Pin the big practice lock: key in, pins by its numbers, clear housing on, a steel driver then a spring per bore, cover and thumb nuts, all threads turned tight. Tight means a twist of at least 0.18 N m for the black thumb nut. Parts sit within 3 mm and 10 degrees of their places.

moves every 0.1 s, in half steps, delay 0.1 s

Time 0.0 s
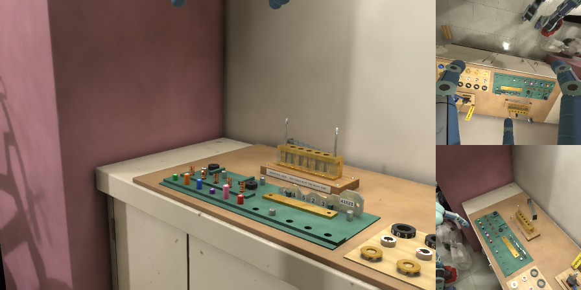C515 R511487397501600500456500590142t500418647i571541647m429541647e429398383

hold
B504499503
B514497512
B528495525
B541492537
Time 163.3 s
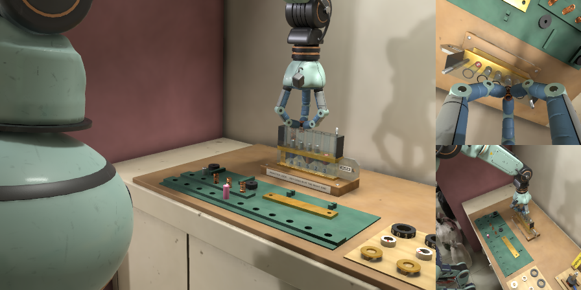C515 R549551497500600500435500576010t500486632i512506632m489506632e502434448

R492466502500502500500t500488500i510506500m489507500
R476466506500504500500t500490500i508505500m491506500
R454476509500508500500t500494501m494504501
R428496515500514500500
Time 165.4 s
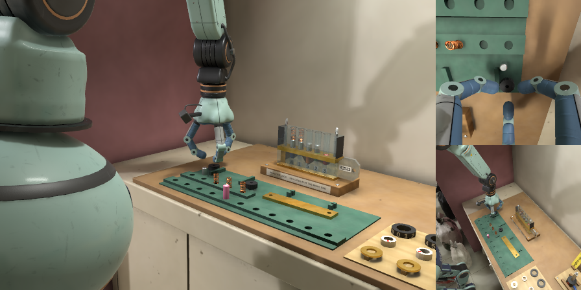C515 R499574507500600500471500596033t500475633i521512633m479512633e484438465

R502520500
R500514500
R498506502
R498500508
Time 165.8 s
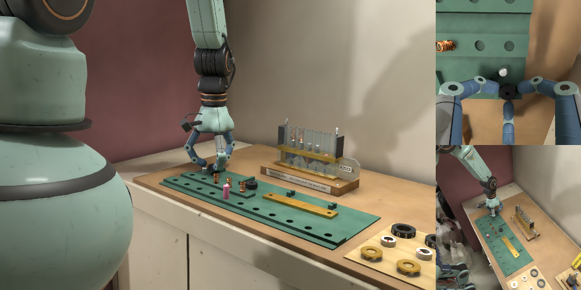C515 R500578507500600500471500596033t500475633i521512633m479512633e484441466

R498500514
R496500518
R496500520
R496500518
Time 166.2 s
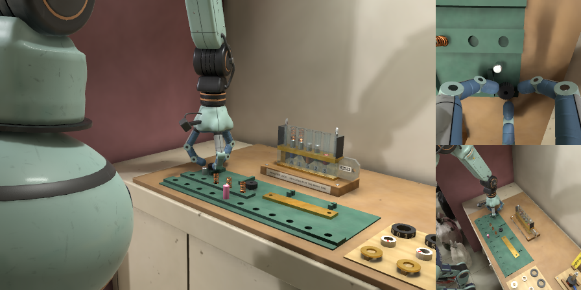C515 R499578509500600500471500596033t500475633i521512633m479512633e484441467

R496500516
R498500510
hold
R500494500
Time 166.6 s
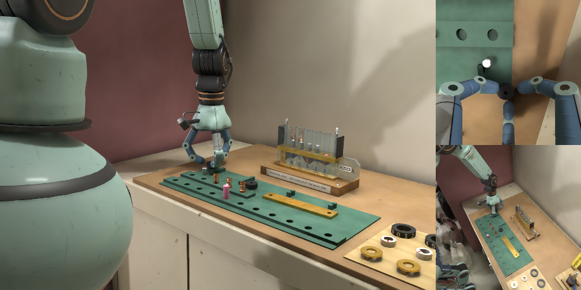C515 R498578513500600500471500596033t500475633i521512633m479512633e483443468

R500486500
R500478496
R500474490
R494480474500502502500
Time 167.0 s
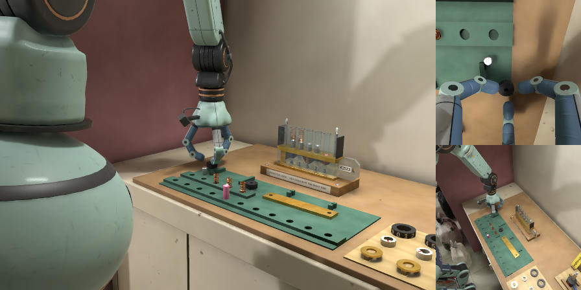C515 R498575512500600500471500596033t500475633i521512633m479512633e482439466

R489490456
R485496450500504500500
R485498454
R489498466498502500500
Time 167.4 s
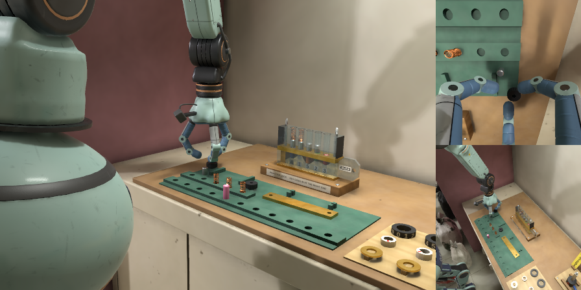C515 R496572503500600501473499596033t500475633i521512633m479512633e482434463

R494498478498502500500
hold
R498500498
hold
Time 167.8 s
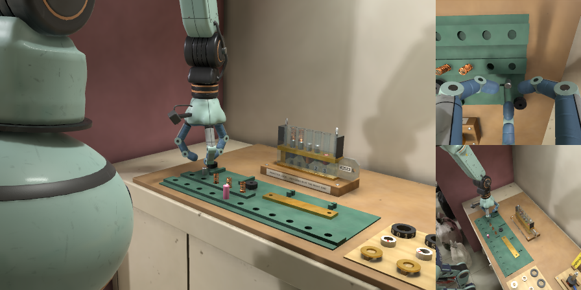C515 R495572499500600500474500596033t500475633i521512633m479512633e482432462

hold
R500514498500492500500t500506500i495498500m504497500
R502530498500486500500
R502534500502488500500i495497500m504497500
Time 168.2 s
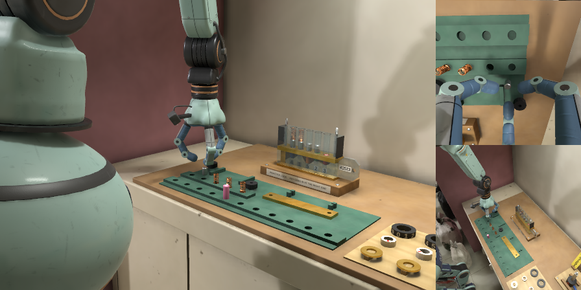C515 R494573499500600500472500596031t500477633i521512633m480512633e482433462

R500528500502492500500t500504500i495497500m505497500
R500516498i495497500m505498500
R500508500t500504500i495497500m505498500
R500504500t500504500i495497500m505497500
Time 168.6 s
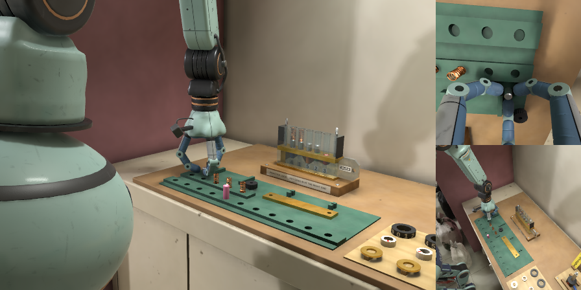C515 R495579499500600500465500594016t500483633i513508633m486508633e483438465

Rt500504500i495497500m505497500
Rt500505499i495497499m505497499
Rt500501499i498499498m502499498
Rt500503497i495497495m505497495
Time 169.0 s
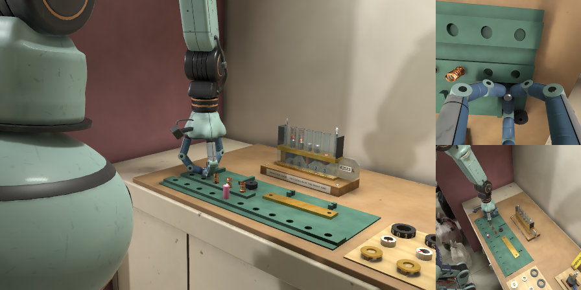C515 R495579499500600501465499594008t500487633i510506634m490506634e483438465

Rt500505495i492495493m508495493
hold
Rt500505497
R500496500
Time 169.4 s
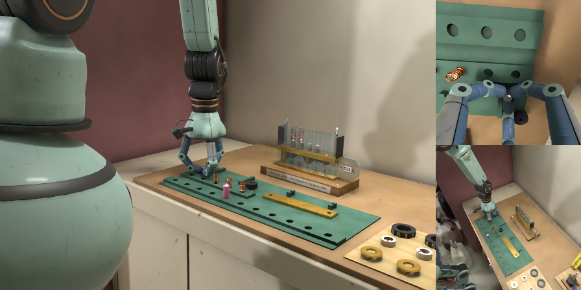C515 R495580499500600501465499594007t500487632i509505632m490506632e483438465

R502476500
R508452498500502500500
R526436494500510500500
R548428491498518500500
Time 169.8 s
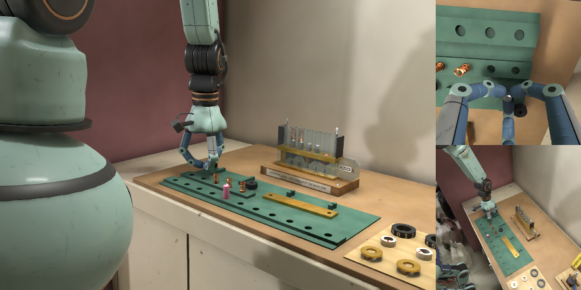C515 R496573498500600501467499594007t500487632i509505632m490506632e483431460

R572432485498524500500
R586442481500526500500
R596452480500528500500
R600458478498530500500
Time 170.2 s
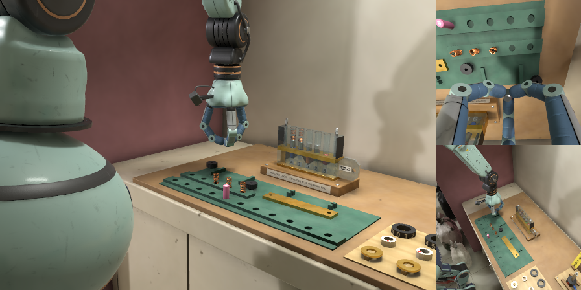C515 R512559495500600501484499599007t500487632i509505632m490506632e488425451

R602466478498528500500
R604470478500528500500
R604476476500528500500
R604480476498528498500
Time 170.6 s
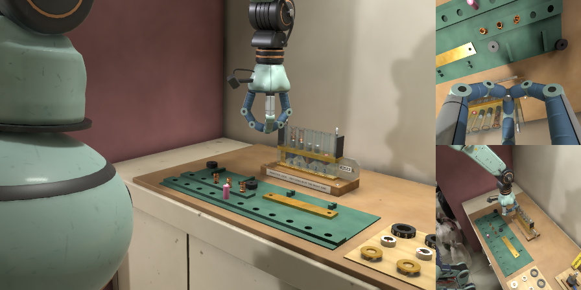C515 R535551490499600500506500600007t500487632i509505632m490506632e497426445

R602484478498526498500
R598488480500524498500
R576498483500516500500
R550504489
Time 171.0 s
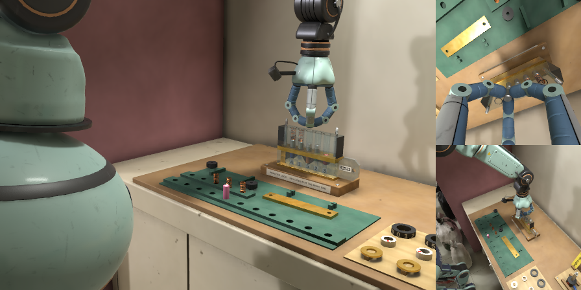C515 R554548486499600500523500597007t500487632i509505632m490506632e504431443

R524504494
R508502498500500498500
R500500500
hold
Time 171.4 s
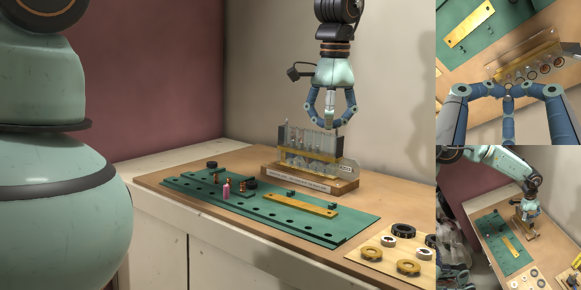C515 R561549485499600499526501597007t500487632i509505632m490506632e507434442

hold
hold
R498504502
R498510502502500498500
R498512502
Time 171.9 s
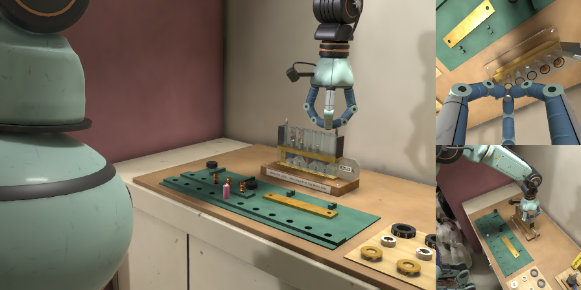C515 R561549485500600500526500597007t500487632i509505632m490506632e507434442

R500512500
R500512500
R500508500
R500504500
